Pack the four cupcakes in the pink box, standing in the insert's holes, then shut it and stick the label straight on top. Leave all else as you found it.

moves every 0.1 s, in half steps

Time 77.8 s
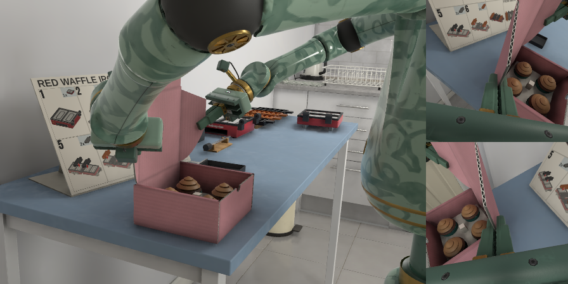C514 R492558517428547449441498581002e594503565 L467560455493549587600502507002e501497353

R511502483501536498500 L518494503502464501500
R510502485501536498500 L518496505504464500500
R510504485501534498500e465454491 L517498506506466502500
R509504482502534501500 L519498507505466504500
R510506480502534501500 L519498507505466504500
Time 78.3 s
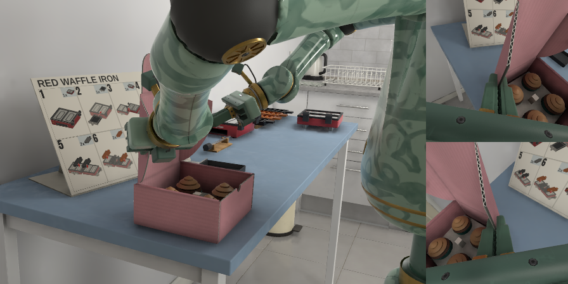C514 R495558512413545478474497597002e587492564 L472560456462547580591503542002e503499349

R510506480503534499500 L521498508502464505500
R510508480503534499500 L520500510500464504500
R507510481503534497500 L518502509501466503500
R505508481503534497500 L517502511501466503500
R506508479503534497500 L517502511501466503500
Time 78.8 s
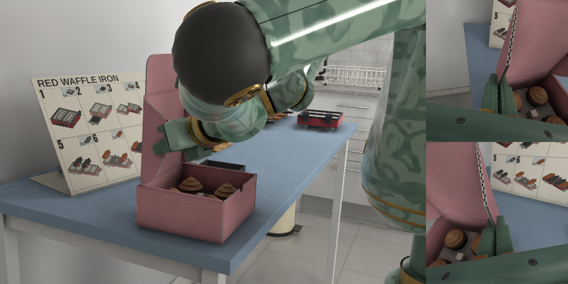C514 R497559507411544509509498600002e579500558 L478560458436546561570504571002e503509355

R503508480503534497500 L515504512503466503500
R503510480501534498500 L515504512504466501500
R501510481499532497500 L514504514504466500500
R501512481497532497500 L512504513503468499500
R500514483494528498500e481542454 L512504513503472497500
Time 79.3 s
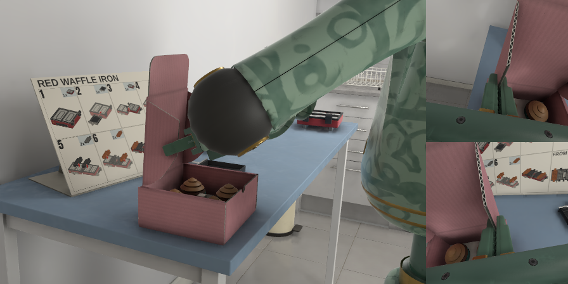C514 R497560502418543537541500591002e572515546 L481561461419544538543501590002e506525369

R503516486494522498500 L511508511505478498500
R509524486498512506500 L514514503507488505500
R518532487502504511500 L518522498510496512500
R519536490502500511500 L519528495510500512500
R519540490503500510500 L519532495508502512500
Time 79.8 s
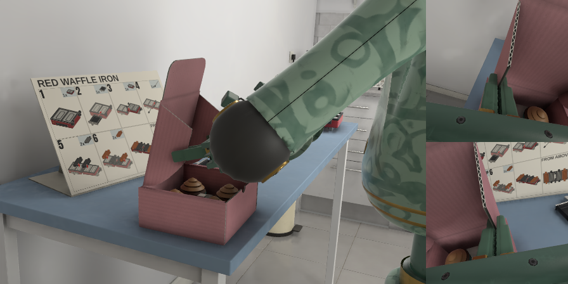C514 R500563500415527545548503588002e572525538 L485564460411528535536498593002e512534374

R516544491503500510500 L517534496507502509500
R514544492501498509500 L514534497508502507500
R508536495499498502500 L506526500504502501500
L501518503
hold
hold
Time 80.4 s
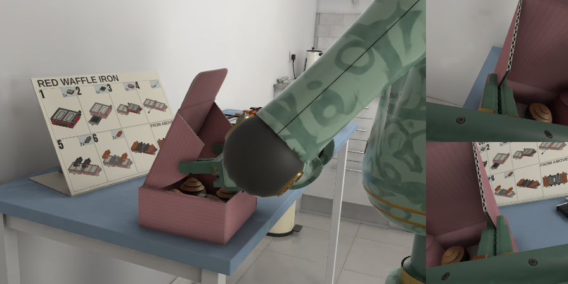C514 R503567499413516546548504588002e575531535 L488568459408517536536498593002e515538374

R500508500498500495500 L497510503500502489523
R501500498500500500500 L504508501
R501498498 L532498489
L561486470
L547486445500500500500
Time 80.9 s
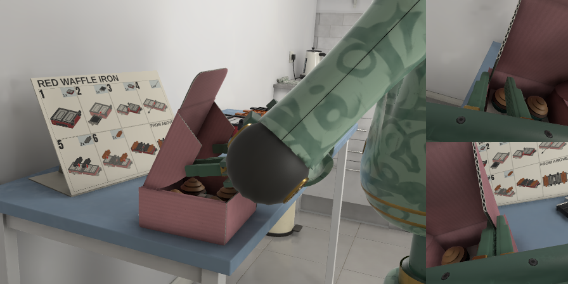C514 R503567499413516546548504588002e575531535 L494568456409521537537496593025e518539370

L511492427500500500539
R498500499 L488500425499496491500
L480504430498490482500e495468445
L483506450499486476500
L484506468499484470500
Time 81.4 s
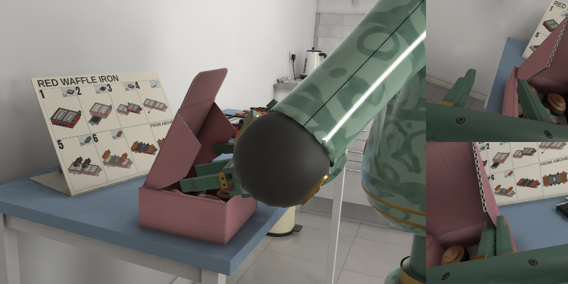C514 R503567498413516546548504588002e575531535 L493567438410532531530493595064e518533355

L485506477498482467500
L484506481500482468500
L483504483502480467500
L484500485502480467500
L485496490504480467500
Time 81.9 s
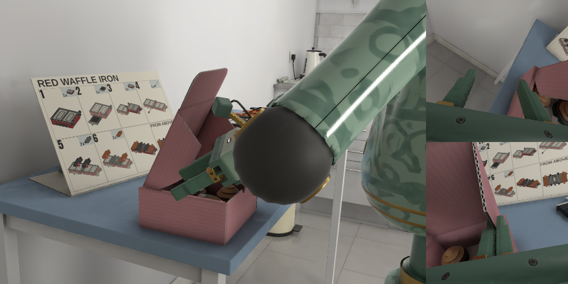C514 R503567498413516546547504588002e575531535 L488569433421559516510487599064e518532353

L483492494506480468500
L482488495508480469500e485490511
L484486498508478469500e482488514
L485484501510478469500
L484480502510478469500
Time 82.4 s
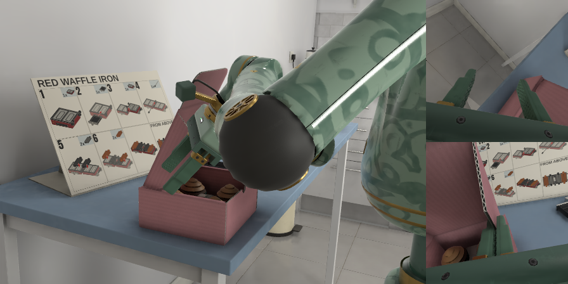C514 R503567498413516546547504588002e575531535 L483565432440580506485481597064e514529357

L483476506510478469500
L484474509511478470500
L487470512513476473500
L488468515514476473500
L487466518514476473500
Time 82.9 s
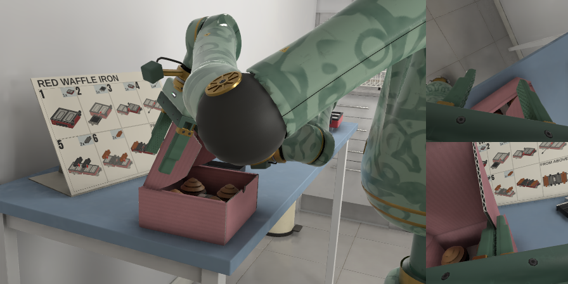C514 R503567498413516546547504588002e575531535 L479558435463593505459479589064e508524362

L488464521514478473500
L491460524514478473500
L492458527516476474500
L494458532516476474500
L495458536518476475500
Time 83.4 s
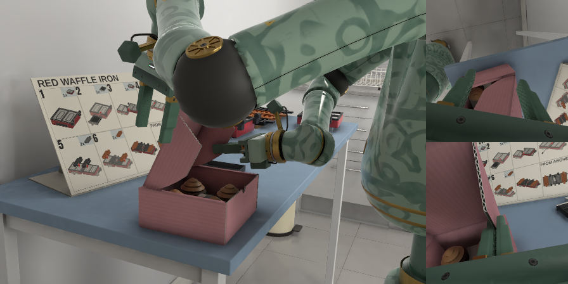C514 R503567498413516546547504588002e575531535 L476547442485598512435482574064e501516369

L497458542518478475500
L501458543518478475500
L505456549518478475500
L506458556520480476500
L511458562521482474500e493494540
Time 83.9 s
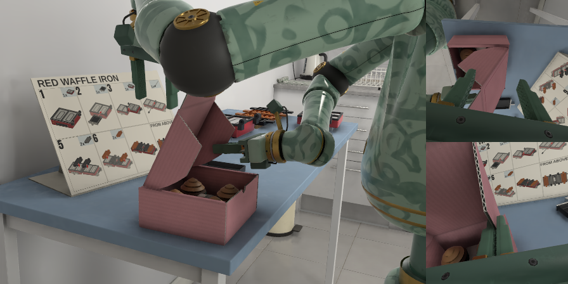C514 R503567498413516546547504588002e575531535 L477536455506596527418489556064e498510377

L515460568521482474500
L519462574523482474500
L520464572522484476500
L511476543514490486500
L503492514506496496500
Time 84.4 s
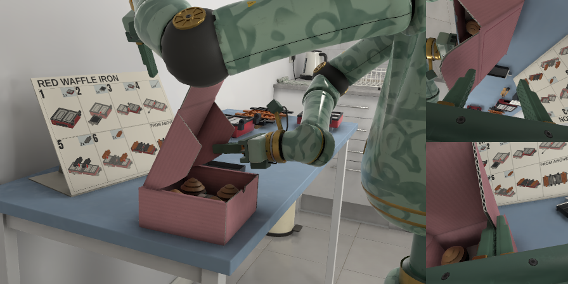C514 R503567498413516546547504588002e575531535 L481526472521587544409500542064e497509388

L502500501
hold
L504500501
L521504512500502500500
L541510522
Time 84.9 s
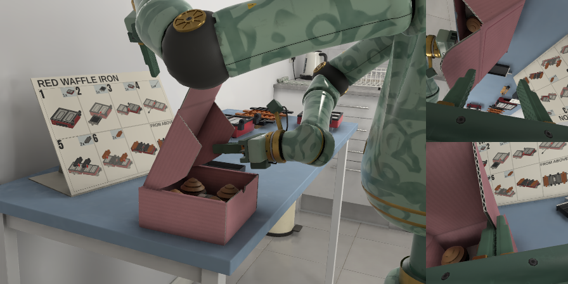C514 R503567498413516546547504588002e575531535 L483527474521587545409500542064e497510388

L548520510
L546530492
L539542483e518542475
L532552484
L521558489
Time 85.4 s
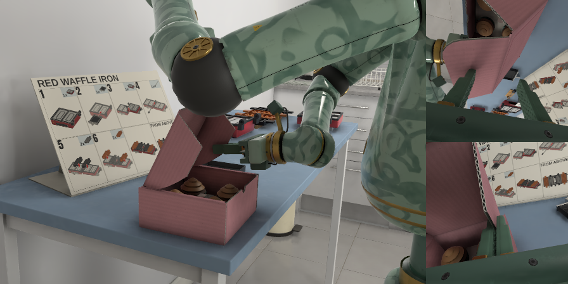C514 R503567498413515546547504588002e575531535 L494535473521587545409500542064e501518384

L513562494500502500487
L498560499
L488556504
L488536504
hold
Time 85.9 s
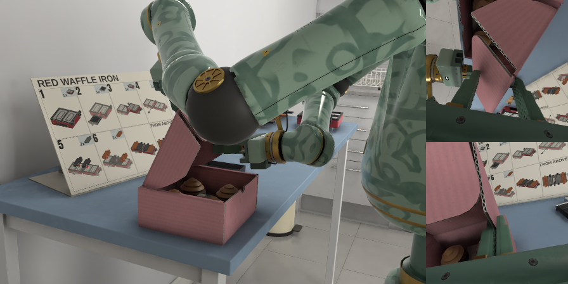C514 R503567499413516547548504588002e575531535 L494548473522586546410501543051e505526383

L496510499
hold
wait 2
R500498500499500502523
hold
R500498500
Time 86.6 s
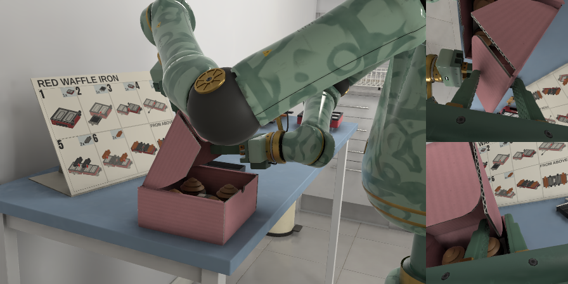C514 R503567498413515547548504588025e575531535 L494548473523586546410501543052e505526383

L496508500
R516498491
R547492477e519520496
R564490488
R561492519
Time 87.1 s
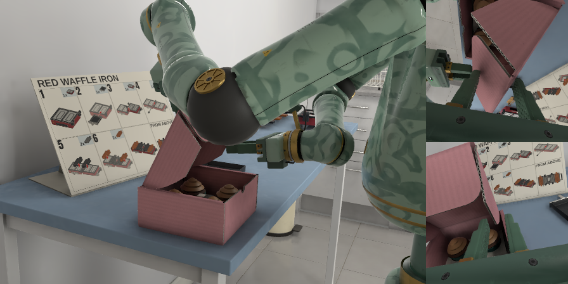C514 R513565496413515546547505588025e579534535 L494548473523586546410501543052e505526384

R552494548499500497500
R546496565498500493500
R531490563495500485500e530458563 L501514496503498510500
R512482552492500476500e513444556 L514526492507498522500
R499474540492498469500 L522536487509500531500
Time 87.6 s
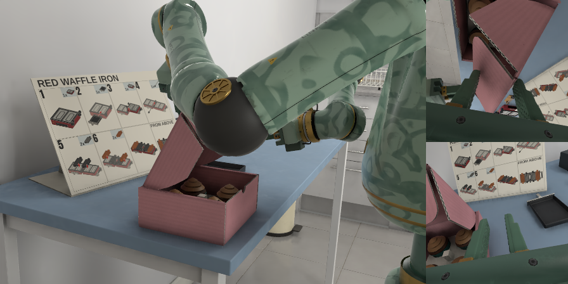C514 R522562511416530544547502588025e588526550 L496550472513586549410490542052e507528381

R493472536496494466500 L527544485511500532500e551558462
R492472538498492465500 L531546486512500530500
R495476541503490465500 L531550486511500528500
R497482546507488466500 L528552487509500527500
R500486551508486469500 L523552490509500527500
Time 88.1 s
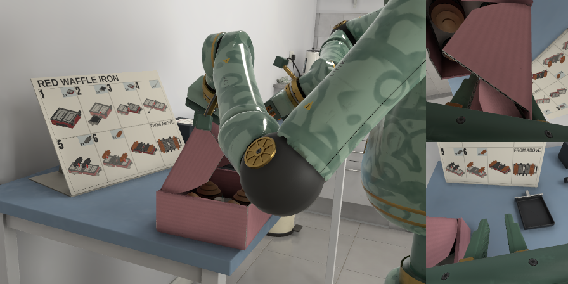C514 R522556522426555538537488592025e591506562 L502558468488578561418457538052e521542370

R502492556509486471500 L523560491509500527500
R503498559511484470500 L525570490510500525500
R504502563513482471500 L515566493507500522500
R504504568514482473500 L510562497507502522500
R508504569516480476500 L510544495503502514507
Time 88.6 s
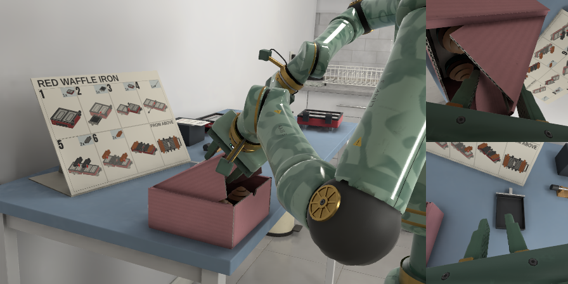C514 R523556539437570534517470594025e601491569 L507571467469564570433433531052e538550359

R510504568517480477500 L514522491495500496500
R509502550515484482500 L512510490490500481500
R501502524 L510506491490500477497e483496511
L507506492488500474500
L508508495487500473500
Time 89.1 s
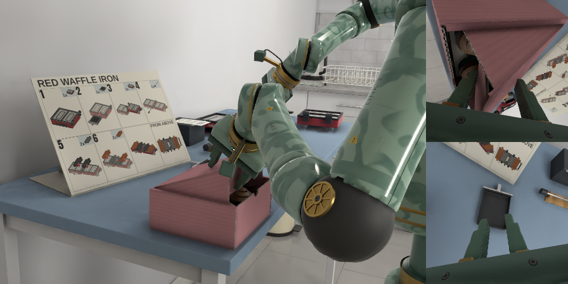C514 R525556548441574534505461592025e607487571 L510573465481574564423448536057e537549360

L506510496487500473500
L505512498487500472500
L505512498487500472500
R500500500 L503516497487500472500
L503522499488500470500
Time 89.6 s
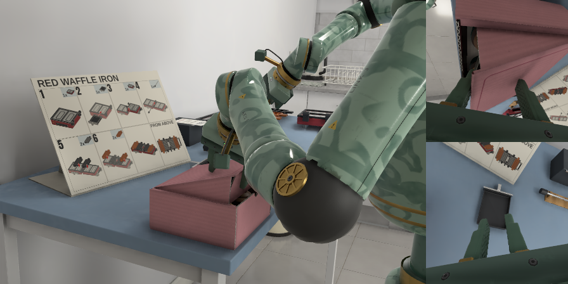C514 R525556547441573534505461592025e607487571 L511574464498582557414469541061e529546364

L503526499485500466500
L503534499482500463497
L503544499479500455500
L503548499479500455500
L503550499481498465500
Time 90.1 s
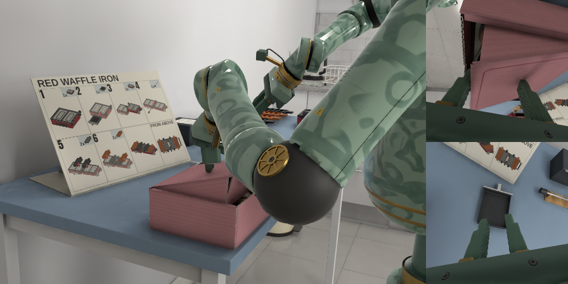C514 R526556547441573534505461592025e607487571 L511573464511585552411485543066e523543367

hold
hold
hold
hold
hold
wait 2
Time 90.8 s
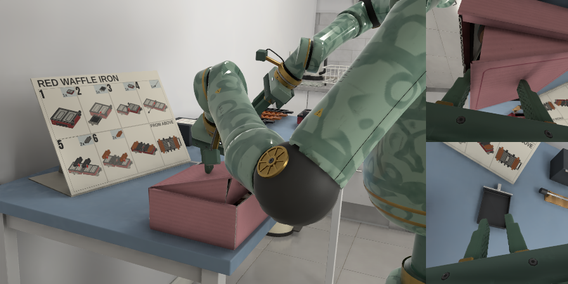C514 R526556547441573534505461592025e607487571 L511573464510584552411484543066e524543367

R490504503
R488506504
hold
hold
hold
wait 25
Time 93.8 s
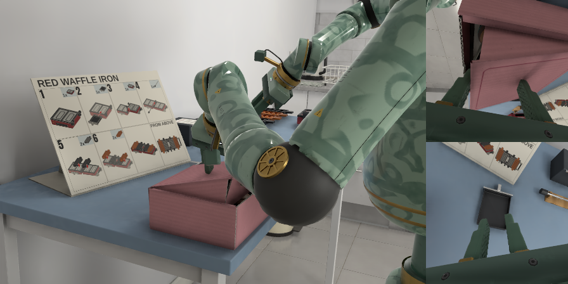C514 R525556547441573534505461592025e607487571 L511573464510585552411484543066e524544367

L508536497
L508526497
R495502502 L508526497
hold
L510530495486498475500
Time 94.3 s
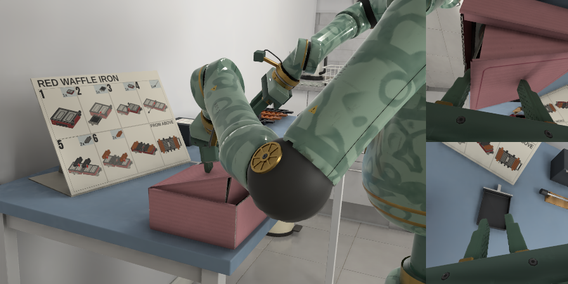C514 R525556548441573534505461592025e607487571 L511573464512585551411487543067e522543368

hold
hold
L510532497486498480500e499504519
L511532498489496485510e502508516
Re494496498 L511532500489496485500
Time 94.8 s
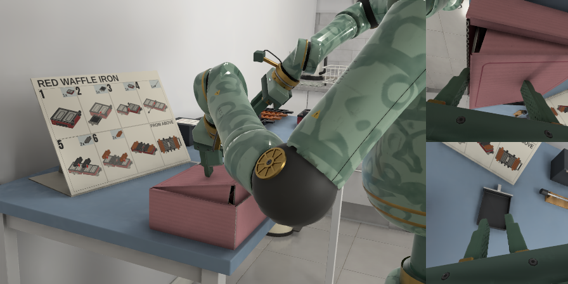C514 R524557548441573534505461592025e607487571 L512576464513586549410489542077e524544368

hold
hold
hold
L501504498498500495489
hold
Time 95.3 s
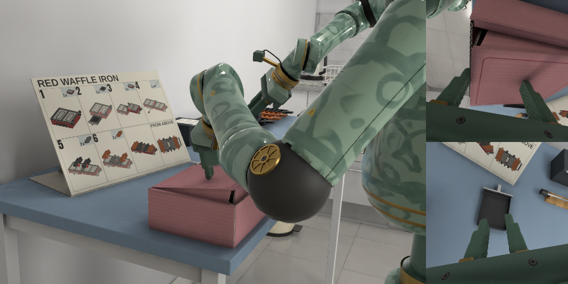C514 R524557548441573534505461592025e606486571 L512576464515587547410493543071e523544370

L501506498497498497500
hold
hold
L503506499498498495520
L511506494
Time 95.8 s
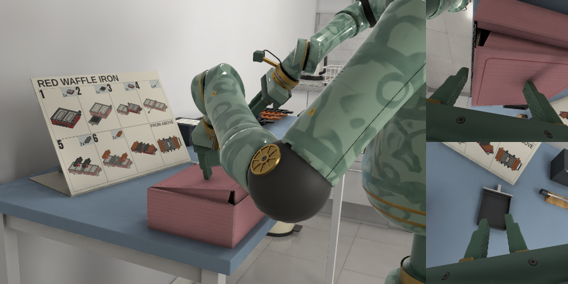C514 R524557548441573534505461592025e606486571 L513576464516587546410494542090e523544370

L521502491
L531492486498500495500
L534484485497500492500
L521486491
hold
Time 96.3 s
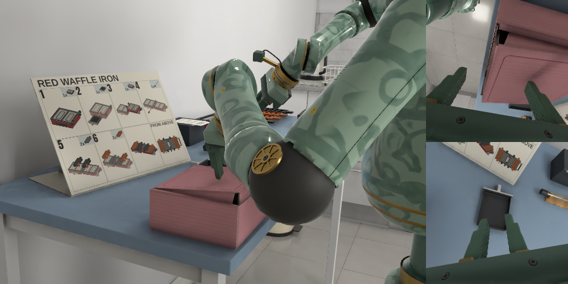C514 R524557548441573534505461592025e606486571 L519574460519587545409498542090e523543367

hold
hold
L514502497501500496500
L526504495502498494500
L521512495
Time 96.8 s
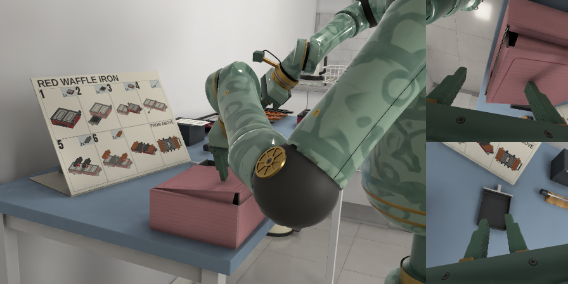C514 R524557548441573534505461592025e606486571 L522575460521587546409500541090e524543365

L511522498
L504528500
L503528499
L503518499
hold
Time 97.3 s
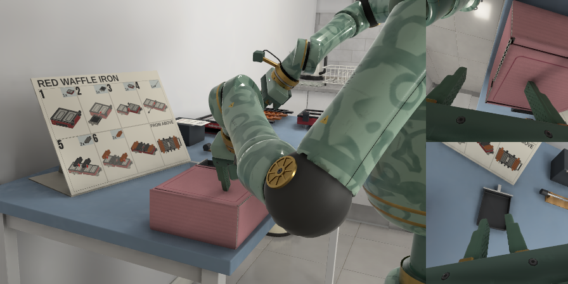C514 R524557548441573534505461592025e606486571 L523580460520586546409499541090e527545365

hold
L501466498494500498500e481490510
L501430498489500500500
L497438497479500505500
L495466492469500509500
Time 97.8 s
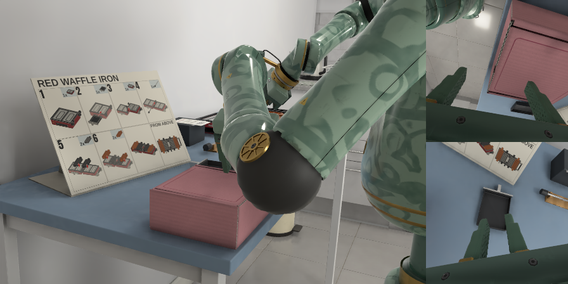C514 R524557548441573534505461592025e606486571 L522569459517592536409501541090e520540368

L493478491463500512500
L491480490462500511500
L491482490462500511500
L490484492463500512500
L492484493463500512500
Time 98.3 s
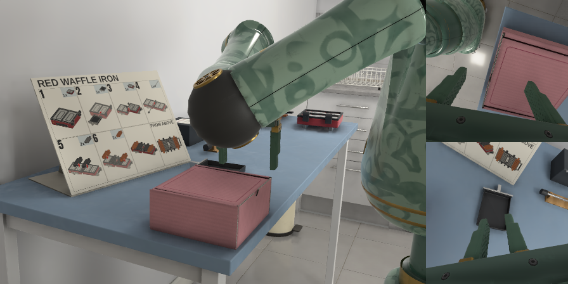C514 R524557548441573534505461592025e606486571 L520565456505600503408504540090e505526383

L492484493466500511500
L493490495478500507500
L498496499
L501498498499500502500
hold
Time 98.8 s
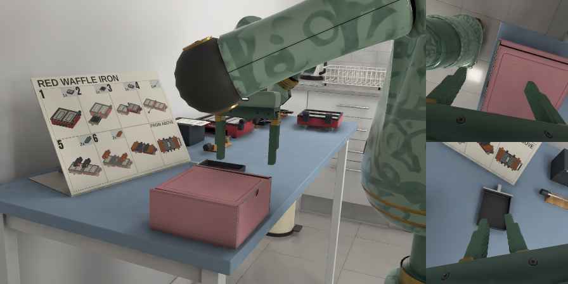C514 R524557548441573534505461592025e606486571 L518563455500599489408504539090e501517391

hold
hold
B499496505
B497488514
B495480524
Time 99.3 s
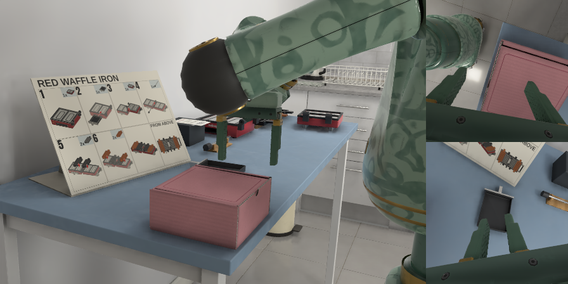C514 R523557548441574533502461592025e605486573 L520564455501599490407504536090e503517391

B493473533
B491466540
B491462544
B491459548
L499500502 B490458550
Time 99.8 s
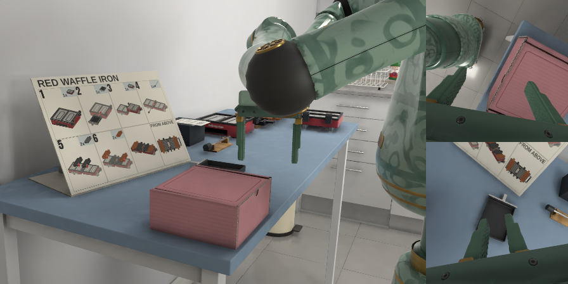C514 R518557550436573522487461591025e595486587 L530564458502599490402504521090e523517391

B490460547
B491463544
B492468539
B494473532
B496481522
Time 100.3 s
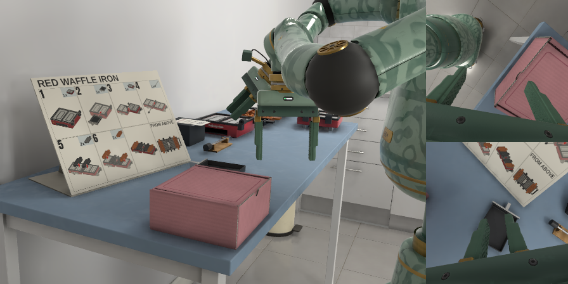C514 R513557551433573513474461588025e583486599 L538563462504599490400504506090e542517395

B497489513
hold
hold
hold
hold
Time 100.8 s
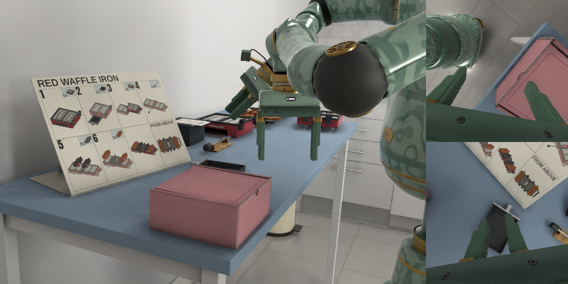C514 R512557550433573512473461588025e582486601 L539564462504599490400504505090e545517395

hold
hold
hold
R496510539509494499511 L499502497498484499500
R490520582518488498500 L496502499496470499500
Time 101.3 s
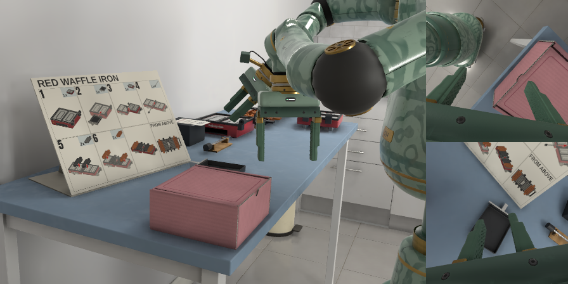C514 R512558556433573513470457585036e583486601 L539564461505599490400505496090e544517395

R487524600520486499500 L498502499494464498500
R489524596521486502500 L498502499494464498500
R488524594523486502500e545512522 L497504497496464499500
R488522594522486504500 L495504496496464499500
R488522594524486505500 L496502499494464498500e497494503
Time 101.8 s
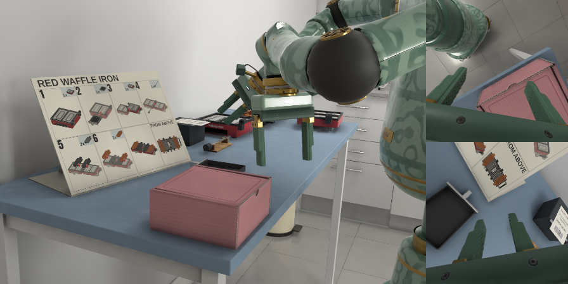C514 R509565583431569519460441570036e596488607 L538565461510599487407505462090e542513396

R489522596528486506500 L496502500495464496500
R490520594527486508500 L496504499497464497500
R491518597529488509500 L496502499497464497500
R493514596529490509500 L496502500495464496500
R497512597531492510500 L494502500496464494500
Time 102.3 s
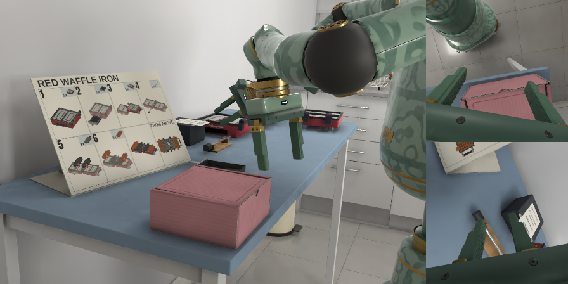C514 R507570610424558529457422546036e601491609 L536566461518598488426505433090e541511397

R500510601531494510500 L493502502498466495500
R501508599531494510500 L496500500498468495500
R505504598531496510500 L498500499499480497500
R505502592531496510500 Le502506501
R504500557519498505500
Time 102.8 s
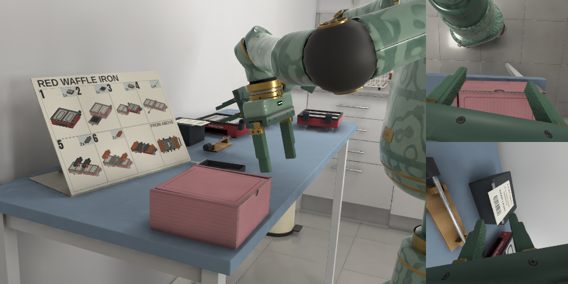C514 R508572636419543539461410519036e603496609 L535566461523597490440506420090e541510396

L500498500500500500500
R500498500
hold
R496502500 L500500500500498500500
R474520505 L497500501499484497500
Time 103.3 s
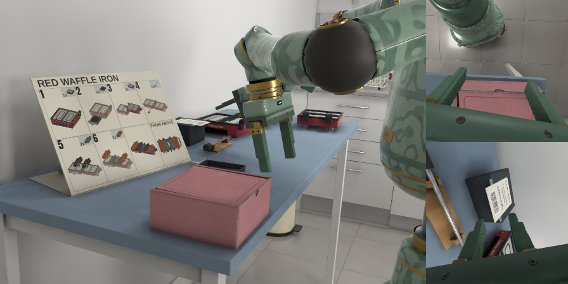C514 R507573637419543540462410519036e602497608 L535566461524597491442506418090e541510396

R450536513499502502500 L495502502498470495500
R445536515e434538464 L492502503497464492500
R453528516 L490500503498462493500
R464518516 L492500505498462493500
R476514512 L492500505499464491500
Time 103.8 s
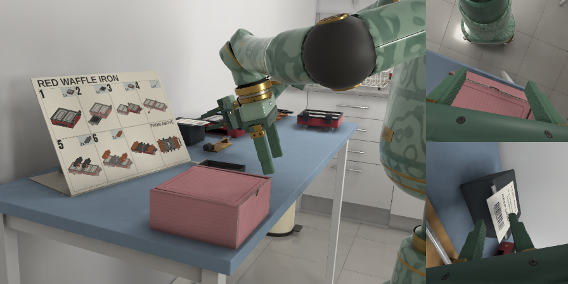C514 R495581642419542540462409519036e588506600 L533566463532595498474507404090e541509396

R487508506 L490500505501464492500
R496500500500500500480 L488500504501464492500
R500490500 L489498506501464492500e505508493
R500484500500500500466 L488498508501462492500
L488500508503462493500
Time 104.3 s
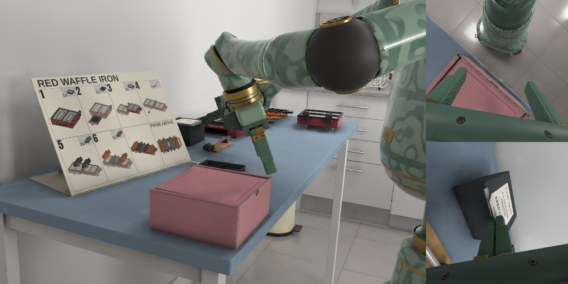C514 R493578642418541540463409519000e587507599 L529566464538592511510508401090e542510395

R504508500499500497500 L486500508503468493500
L490498505502480494500
R503506499
hold
hold
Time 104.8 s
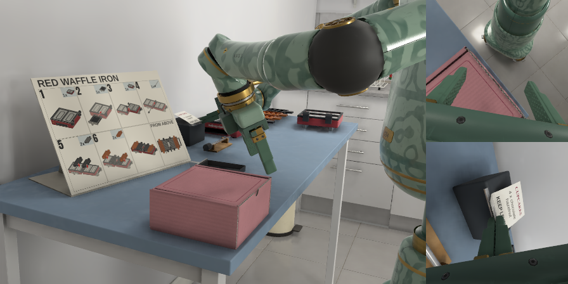C514 R493579642418541541464409518000e587507599 L528566465540590517522508403090e542510393

hold
hold
R495482502 L486496503501486496460
R489458506 L472494506503472493460
R482444508 L466492504504466491460
R483444506 L467492502503468493460
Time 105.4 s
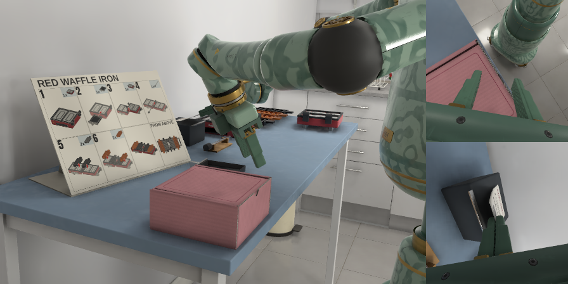C514 R491571643419542540463409519000e587502601 L523565466540588525539508408048e542510393

R483442506 L466490504503468493460
R489444500500498500500 L466490506505468491482
R510452468501488498500 L464490505505468491500
R533460431501478498500e562466534 L464490504505466491500
R551478412502476501500e573482532 L467488502505468491500
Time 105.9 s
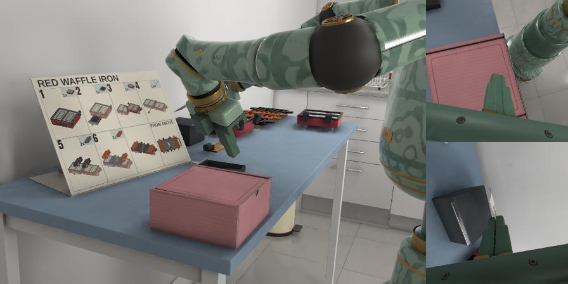C514 R492558637416543534460410516000e594491607 L512563468538583540565507425000e542510393

R557494406501476503500e570490525 L465486502505468491500
R556510404499478504500e556500517 L462486505505468491500
R555522401497480503500 L458488503507468492500
R548524398496484505500 L456486503507468492500
R538522395498488506500 L455482500507468492500
